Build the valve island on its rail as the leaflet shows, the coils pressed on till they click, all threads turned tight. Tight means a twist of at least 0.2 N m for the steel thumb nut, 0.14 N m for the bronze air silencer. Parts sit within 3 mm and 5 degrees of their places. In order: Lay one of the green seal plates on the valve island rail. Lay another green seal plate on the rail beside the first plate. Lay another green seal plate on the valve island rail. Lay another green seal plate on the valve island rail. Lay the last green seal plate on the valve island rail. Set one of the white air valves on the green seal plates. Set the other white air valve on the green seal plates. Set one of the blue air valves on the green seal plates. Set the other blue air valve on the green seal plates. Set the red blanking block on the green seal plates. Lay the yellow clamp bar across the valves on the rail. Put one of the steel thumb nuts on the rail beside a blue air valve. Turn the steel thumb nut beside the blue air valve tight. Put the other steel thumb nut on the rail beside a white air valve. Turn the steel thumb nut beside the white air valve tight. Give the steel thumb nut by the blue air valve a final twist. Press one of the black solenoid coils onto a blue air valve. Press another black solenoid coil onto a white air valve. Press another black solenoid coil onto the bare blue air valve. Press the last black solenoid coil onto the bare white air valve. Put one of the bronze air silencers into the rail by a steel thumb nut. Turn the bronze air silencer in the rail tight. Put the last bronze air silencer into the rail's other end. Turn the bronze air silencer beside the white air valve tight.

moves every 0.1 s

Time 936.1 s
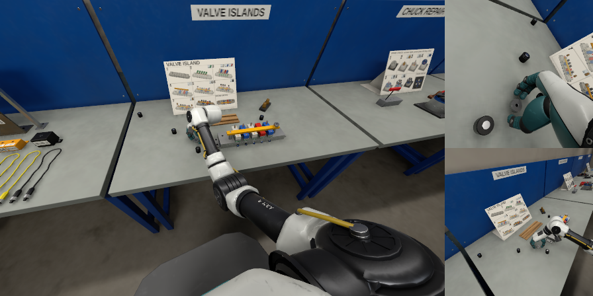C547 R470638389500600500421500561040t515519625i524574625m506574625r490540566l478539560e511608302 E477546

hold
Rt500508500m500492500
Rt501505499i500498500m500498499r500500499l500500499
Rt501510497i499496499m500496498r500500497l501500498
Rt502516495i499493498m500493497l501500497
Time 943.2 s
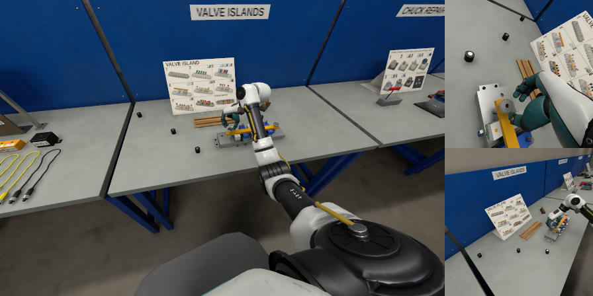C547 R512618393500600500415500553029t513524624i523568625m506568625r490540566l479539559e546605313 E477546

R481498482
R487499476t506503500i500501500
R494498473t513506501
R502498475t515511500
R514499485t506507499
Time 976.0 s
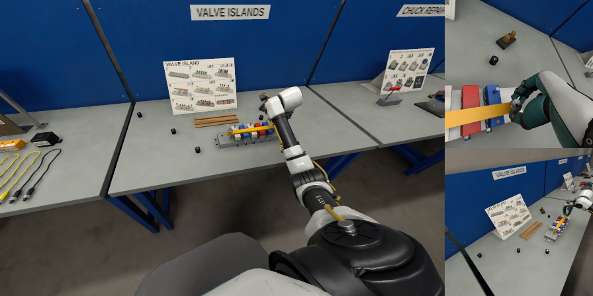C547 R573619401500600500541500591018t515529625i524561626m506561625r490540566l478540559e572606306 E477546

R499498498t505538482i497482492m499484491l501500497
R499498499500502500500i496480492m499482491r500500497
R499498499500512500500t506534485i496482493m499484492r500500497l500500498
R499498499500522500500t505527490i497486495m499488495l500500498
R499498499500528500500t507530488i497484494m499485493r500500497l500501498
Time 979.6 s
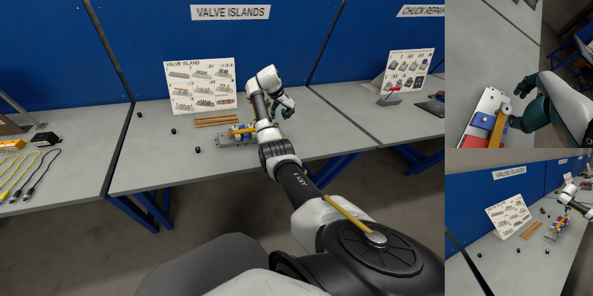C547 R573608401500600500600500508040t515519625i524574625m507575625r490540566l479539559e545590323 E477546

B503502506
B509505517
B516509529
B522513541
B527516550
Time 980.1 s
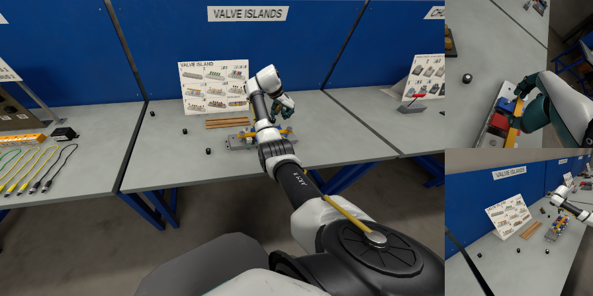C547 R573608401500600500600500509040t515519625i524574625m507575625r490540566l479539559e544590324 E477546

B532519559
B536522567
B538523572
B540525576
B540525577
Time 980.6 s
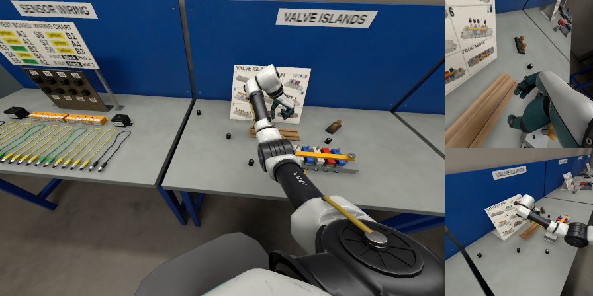C547 R573608401500600500600500508040t515519625i524574625m507575625r490540566l479539559e544590323 E477546

B539525575
B538524573
B536522568
B532520561
B528517552
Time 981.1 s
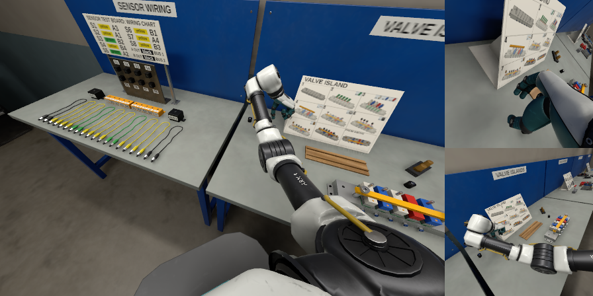C548 R574608400501600500600499508040t515519625i524574625m507575625r490540566l479539559e546590322 E477546

B523513542
B516509531
B510506520
hold
hold
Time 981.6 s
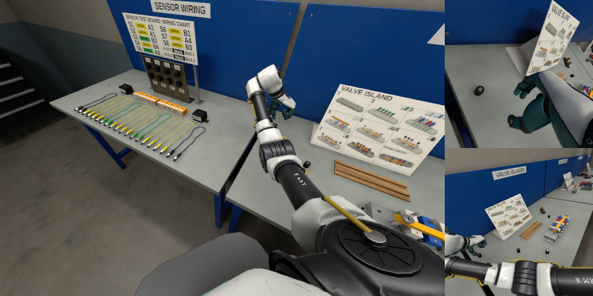C548 R574608400501600500600499508040t515519625i524574625m507575625r490540566l479539559e547590322 E477546

hold
hold
hold
R499498504500493500500
R502498509500485500500
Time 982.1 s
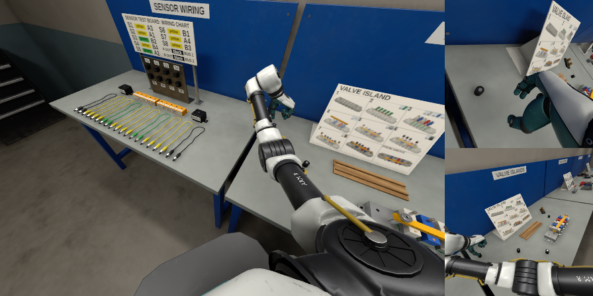C547 R574608402500600500599500512040t515519625i524574625m507575625r490540566l479539559e545590323 E477546

R505498513500477500500
R506498517500471500500
R506498519501469500500
R505499520501468500500
R505504520500467500500
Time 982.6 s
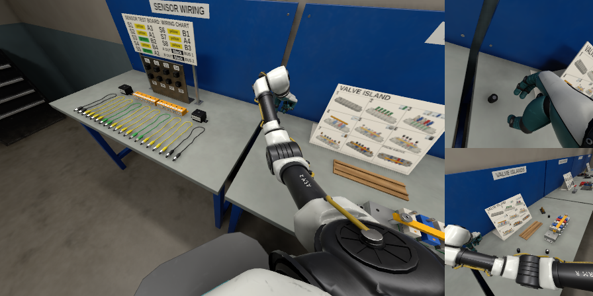C547 R576608411501600500580500560040t515519625i524574625m507575625r490540566l479539559e552591322 E477546

R505511520500468500500
R505526517501472501500
R503539513501478501500
R502540506501488500500
R500531501501496500500
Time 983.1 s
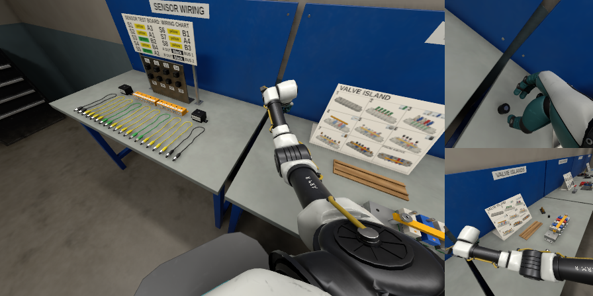C547 R579623420500600500547500588040t515519625i524574625m507575625r490540566l479539559e558593320 E477546

R499517498
hold
R499499498
hold
hold
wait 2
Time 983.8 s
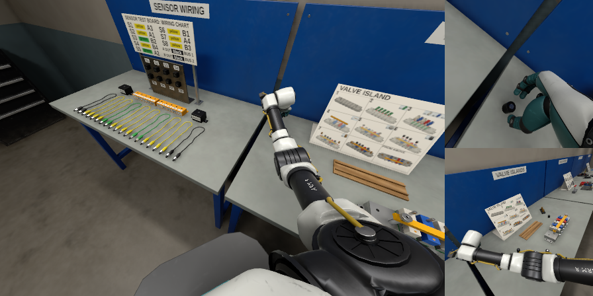C547 R579628420500600500547500588040t515519625i524574625m507575625r490540566l479539559e558595319 E477546

R498498499
hold
hold
hold
R503505499
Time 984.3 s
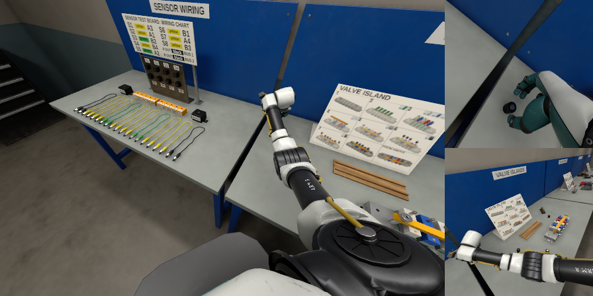C547 R578629420500600500547500588040t515519625i524574625m507575625r490540566l479539559e558595319 E477546

R505512499
R503515499
R501514499
R499508499
hold
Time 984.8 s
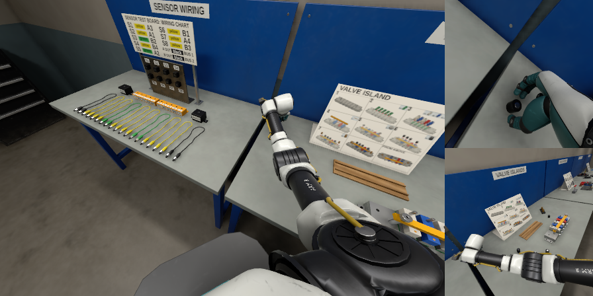C547 R580636421500600500547500588040t515519625i524574625m507575625r490540566l479539559e557595319 E477546

hold
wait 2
Rt500506500i500495501m499494500
Rt500512500i500489501m499488500
Rt500512500i500488500m500488500
Rt501504499i499498499m500498499
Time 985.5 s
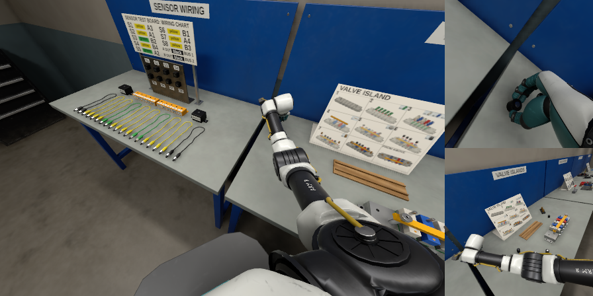C547 R580636421500600500547500588021t515529625i524565626m506565626r490540566l479539559e557595319 E477546

Rt501509497i499496498m500496498r500500499l500500499
Rt502516495i499493498m500493497r500500497l500500497
R500497498t501519494i499490497m500490496l501500497
R500494498t501517495r500500497
R499490498m499491497r500500497l501501498
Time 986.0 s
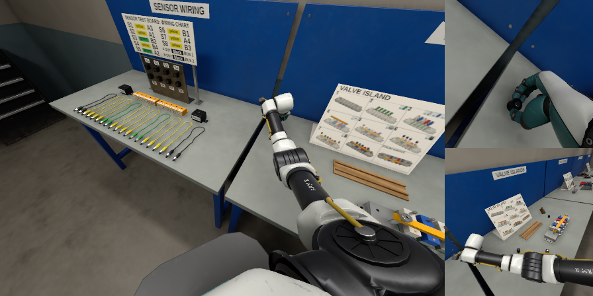C547 R580635421500600500547500588017t515531624i524563625m507564624r491540562l479539556e557595319 E477546

R499481498l500500498
R499471498r500500497l500500498
R499458498500499500500l500500498
R497450495500498500500t501517494r499501497l500501498
R490450486500493500500
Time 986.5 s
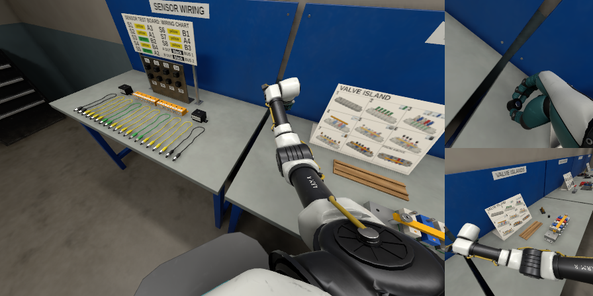C547 R579619420500600500546500589017t515531624i524563625m506563625r490541558l479540553e559592320 E477546

R481456475500488500500
R474472465499483500500r500501499l500501499
R469487460499480501500
R466495456499477501500
R465498454499476500500r500501499l500501499
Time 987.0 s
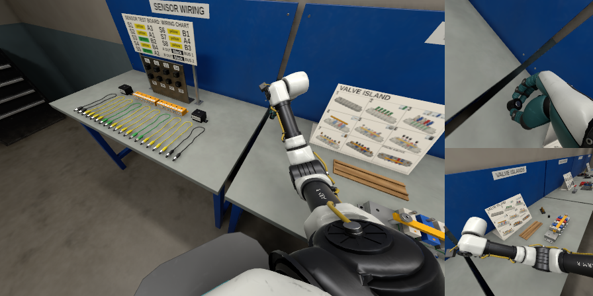C547 R564606400501600501512499599017t515532624i524563625m506564625r490542557l478541552e571601311 E477546

R464499454499476500500
R465499457499477501500
R472499465499481501500
R479500473499486501500
R487500484499492501500
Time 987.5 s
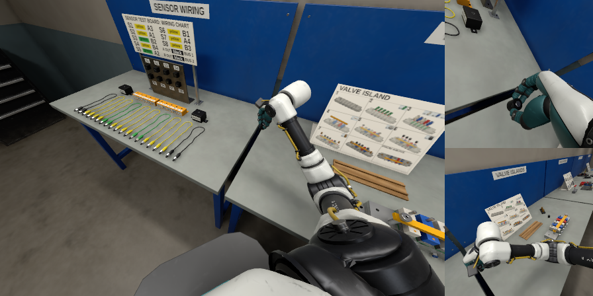C547 R550606382501600501478499598017t515532624i524563625m506564625r490542556l478542551e584604300 E477546

hold
hold
hold
hold
hold
B500499499
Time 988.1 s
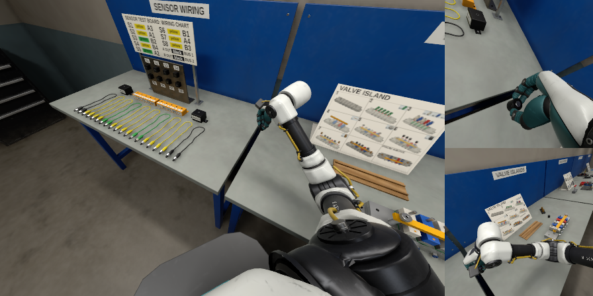C547 R549606382500600500477500597017t515532624i524563625m506564625r490542556l478542551e585603299 E477546

B497497495
B494493487
B490488479
B487483471
B484479464
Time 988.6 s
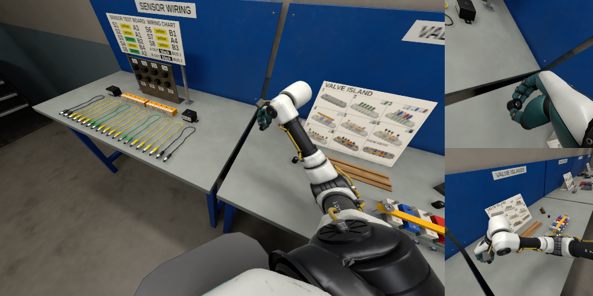C547 R550606382500600500477500597017t515532624i524563625m506564625r490542556l478542551e587603298 E477546

B481477459
B478474453
B475471448
B473469444
B473468441
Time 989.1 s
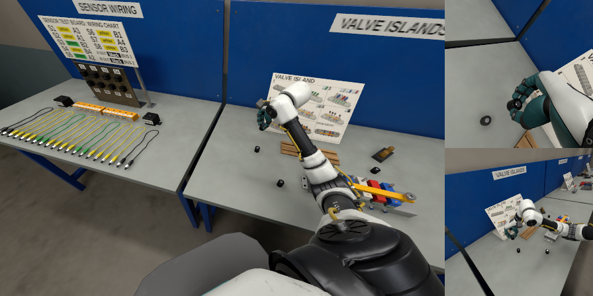C547 R550606382500600500477500597017t515532624i524563625m506564625r490542556l478542551e586603298 E477546

Rt500517495i498492498m500491496 B472466439
B471466438
B471466439
B472467441
B473469443
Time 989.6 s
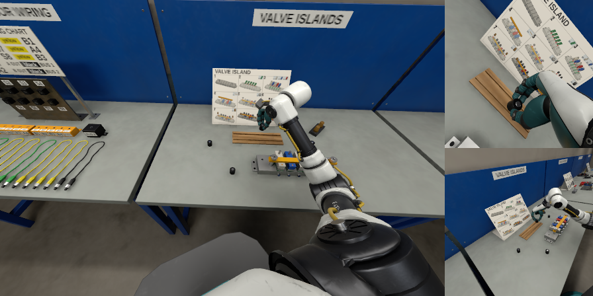C547 R549606382500600500477500597017t514532624i523563625m506564625r490542556l478542551e585603299 E477546

B474470446
B476472450
B480476456
B482478461
B485482468
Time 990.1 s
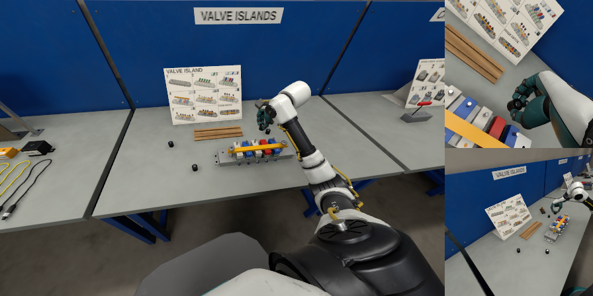C547 R549606382500600500477500597017t514531624i523563625m506564625r490542556l478542551e584604299 E477546

B489486475
B493490482
B496494490
hold
hold
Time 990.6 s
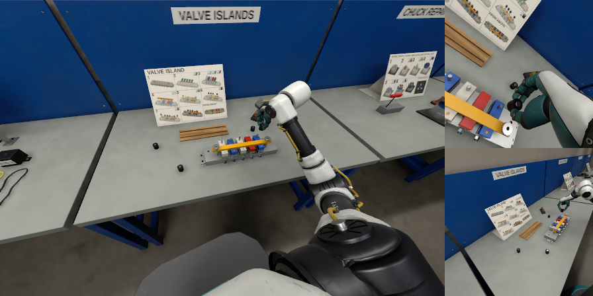C547 R549606382500600500477500597017t514531624i523563625m506564625r490542556l478542551e584604299 E477546

hold
hold
hold
hold
hold
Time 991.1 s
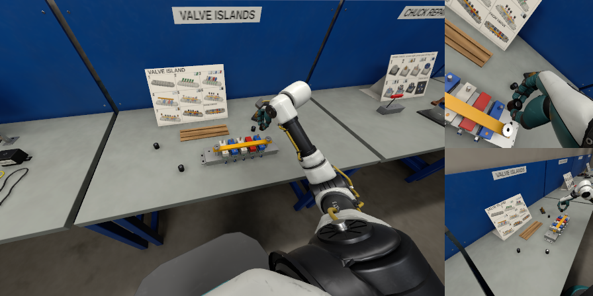C547 R550606382500600500477500597017t514531624i523563625m506564625r490542556l478542551e585603299 E477546

hold
R494503498
R490508498500499500500
R492513498
R497514498
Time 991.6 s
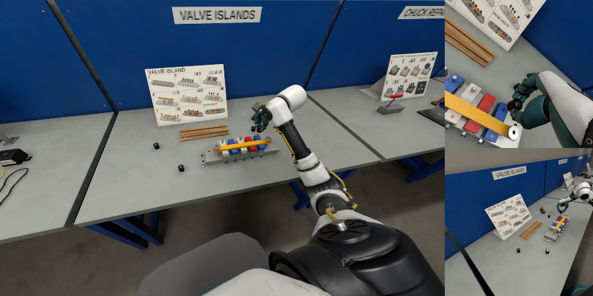C547 R547610382500600500477500597017t514531624i523563625m506564625r490542556l478542551e582607298 E477546

R499509498
hold
hold
R499501500
R499503500
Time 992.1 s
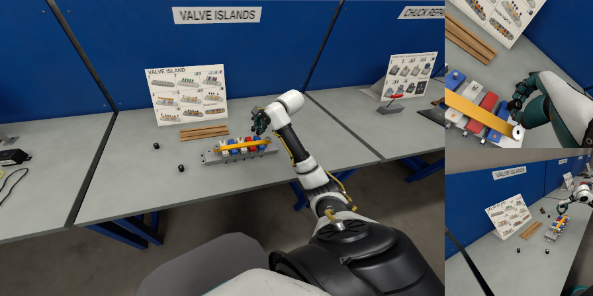C547 R547613382500600500477500597017t514531624i523563625m506564625r490542556l478542551e581608297 E477546

R500504499
R500503499
R500503499
R499504498
hold
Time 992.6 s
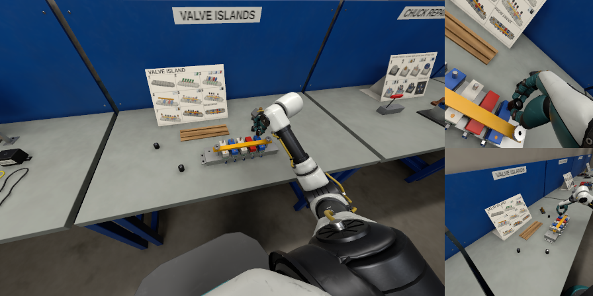C547 R547615382500600501477499597016t514532624i523563625m506564625r490542556l478542551e582609296 E477546

hold
R500503499
hold
R500502498
R499499498
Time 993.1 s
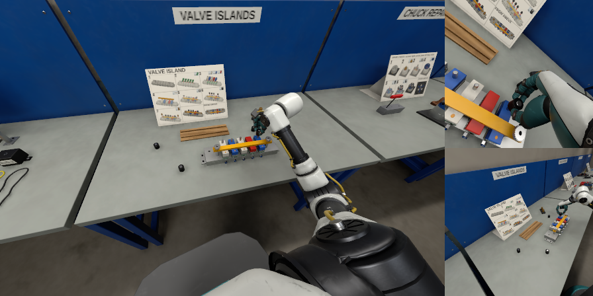C547 R547615382500600501477499597016t513533624i523563625m506564625r490542556l478542551e582609296 E477546

R499498498
R499499499t503516494
R499501498
R499502498
hold
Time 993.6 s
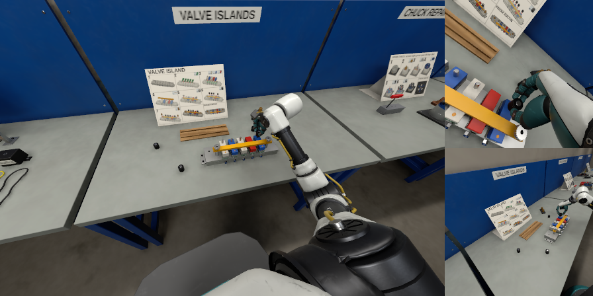C547 R547616381500600500477500597016t515532623i524563625m506564625r490542556l478542551e582609295 E477546

R499498499
hold
R499499499t502520493i499490497m500489495
R499504499t503531486i498484494m500484492
R499509499t503532485m500483492
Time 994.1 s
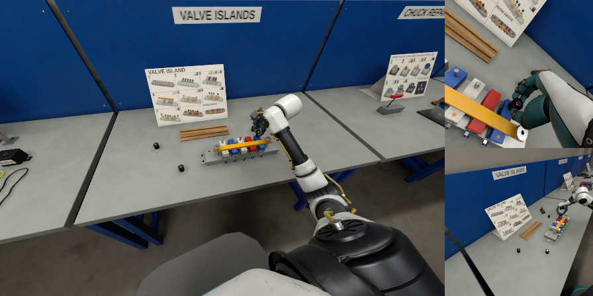C547 R547617381500600500477500597015t514533623i524563625m506563624r490542556l478542551e581610295 E477546

R499511499t504533485i497483494m500482492
R499511499i497484495m499482492
R499511499i497485495
R499513499
R500513499
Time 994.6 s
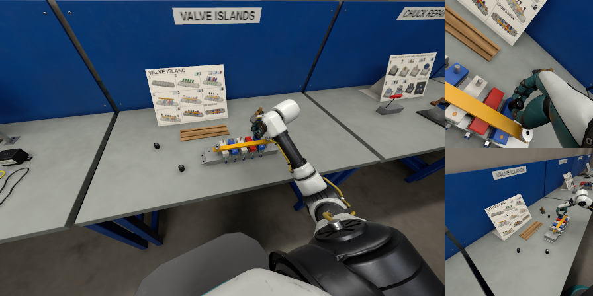C547 R547621382500600502477498597014t512533623i524560624m505563624r490542556l478542551e581612294 E477546

Rt507534484i497485494m500484493
hold
hold
R499507499
R499503499
R499498500
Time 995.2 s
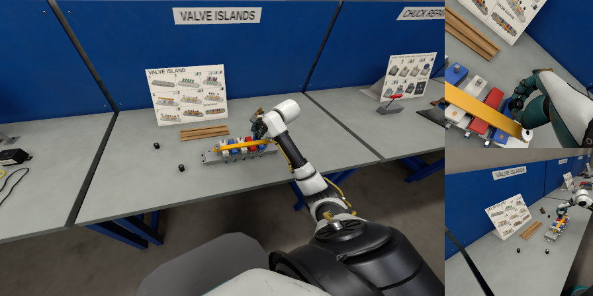C547 R547620382500600501477499597014t513533623i525560624m506563624r490542556l478542551e582611294 E477546

R499494499
R499494499
hold
hold
R499496499t503518494i498493498m500491497
R499498499t500500499i500499500m500499500
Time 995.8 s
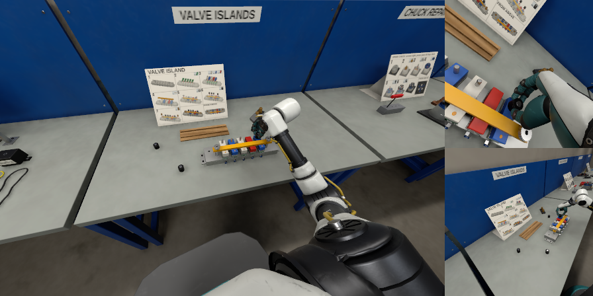C547 R547620381500600500477500597015t513532624i525561625m506563625r490542556l478542551e581611294 E477546

Rt500498500i500502500m500502500
Rt500497500i500504500m500504500
R499499499t501490500i500511500m500511500r500499502l500499501
Rt501488500i500514500m500513500r500497503l501498505
Rt501491500i499508500m500506500r500498506l500499503
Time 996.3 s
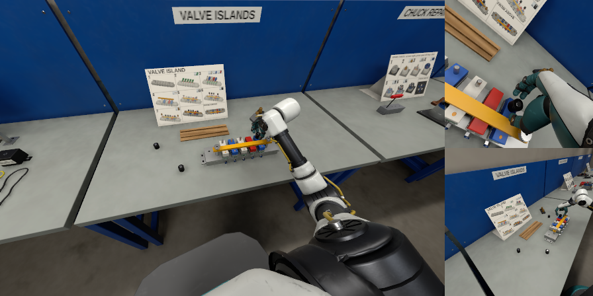C547 R547620382500600500477500597037t514522623i525574625m506576625r490540559l478540554e581611294 E477546

R499496499r500499504l501499505
R499485499t501496501r500500503l501499504
R500473503500502500500t501499501r500500502
R502472524501509500500r500500502l500499502
R503481546500515500500t500501500r500500502l500500502
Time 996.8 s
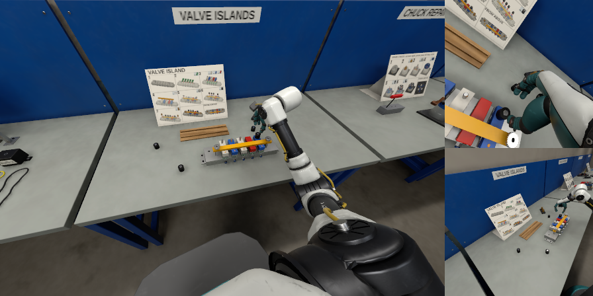C547 R547611389499600501485499599041t515518624i524574625m506575625r490540564l479539559e576609301 E477546

R501493556500518500500t500501500r500500502
R501503556500518499500r500500502
R501520546500515499500
R501536533501511499500
R502540517501507499500
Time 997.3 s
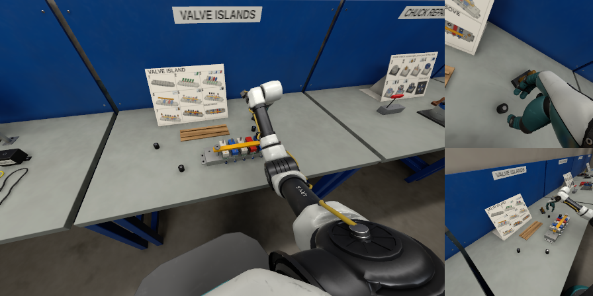C547 R549621413499600499511501599040t515519624i524574625m506575625r490540566l479539560e552602315 E477546

R501534506
R500520500
hold
R499499499
hold
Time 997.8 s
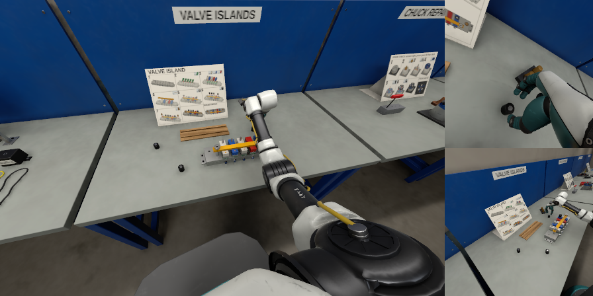C547 R549628414500600500513500599040t515519624i524574625m506575625r490540566l479539560e550604314 E477546

hold
hold
hold
R501498498
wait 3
R500506499
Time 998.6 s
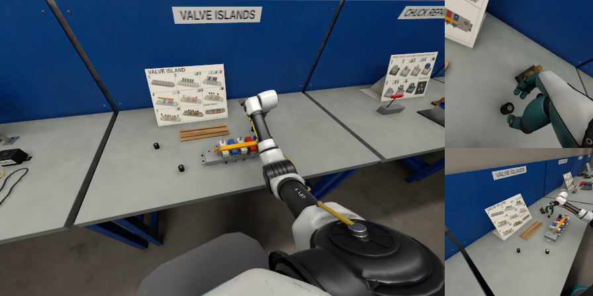C547 R549628414500600500513500599040t515519624i524574625m506575625r490540566l479539560e550605313 E477546

R500514499
R500517498
R499514498
R499507499
hold
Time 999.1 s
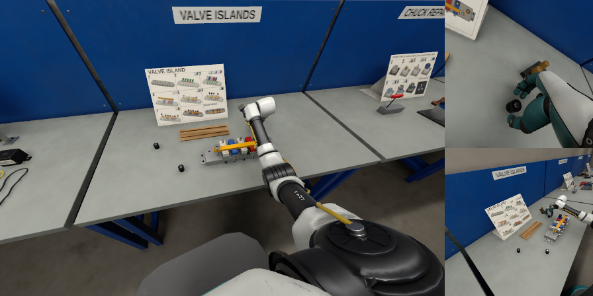C547 R549636414500600500513500599040t515519624i524574625m506575625r490540566l479539560e550607312 E477546

R500498499501500499500
hold
hold
Rt500506500i499495500m500495500
Rt500512500i499489500m500489500
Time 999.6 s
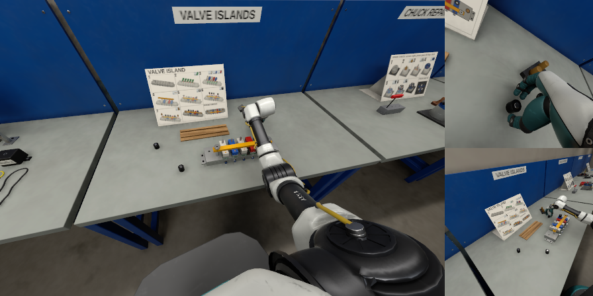C547 R549636414501600500513500599034t515522624i524571625m506572625r490540566l479539560e550607312 E477546

Rt500512500i500489500m500489500
Rt500501500i500501500m500499500
Rt501507498i500498499m500498499r500501499l500500499
Rt501514495i499494498m500495497r500500497l500500497
R500497498t502520494i499489498m500490497l501500497
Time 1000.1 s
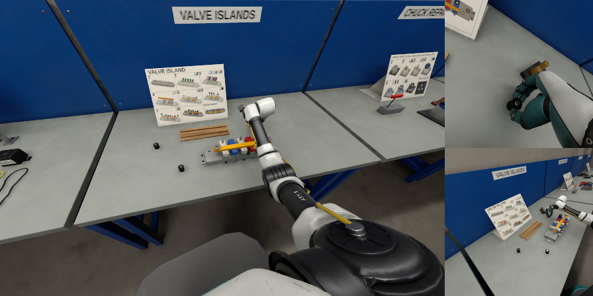C547 R549636414501600500513500599018t515532623i524565625m506565624r490540564l479539558e550607311 E477546

R500495498t501517495r500500497
R499490499r500500497l501501498
R499481499r500500497l500500498
R499472499t501513496i498493498m500493498r500500497l500500498
R499460498t501510497i498495498m500495498r500500497l500500498
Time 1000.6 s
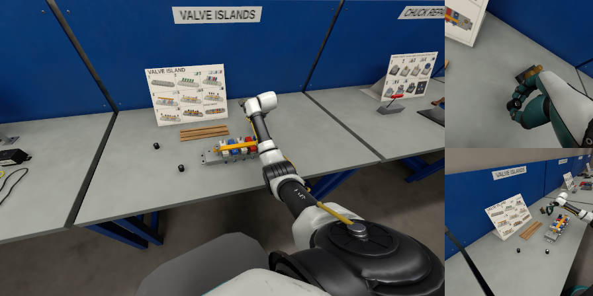C547 R549627414501600500513500599017t515532624i524565625m506565625r490540560l479540555e550605313 E477546

R498452495l500501498
R492449486500497500500t502512496i499494498m499494497r500501498l500501498
R484456474499493500500t502513496i499493498l500501498
R476471462499489500500m500493497
R471485454500487500500t501516495i499492498r499501499
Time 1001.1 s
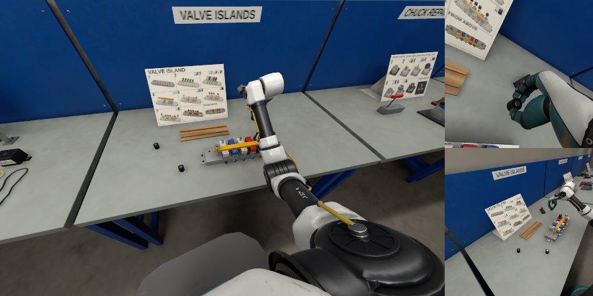C547 R542607402501600501501499600018t516532624i524565625m506564624r491541557l478541552e551604314 E477546

R470496452499487501500i499491497m500492497l500501499
R469499451499486501500r499501499
R471501454499487500500r500501499
R473504458499488500500
R481510471499492500500
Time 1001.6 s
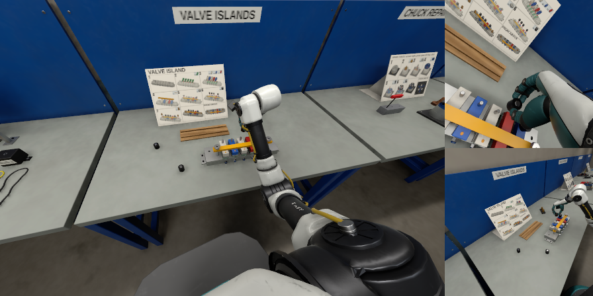C547 R527608379500600501479499598017t515532624i524564625m506564624r490542556l478542551e549616303 E477546

R490515485499496501500
R496511494
hold
R499499499
hold
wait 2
